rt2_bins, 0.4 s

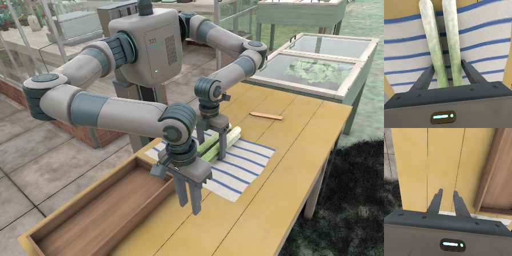R 654 -469 94, 0 0 -100, -100 0 0, 35. L 515 -186 19, 0 0 -100, 100 -1 0, 86. Base. Camera 979 -769 636, -57 60 -56, 76 64 -9

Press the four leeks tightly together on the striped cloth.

0 128 128 128 128 128 128 186 128 129 128 128 128 128 96 128 128 128
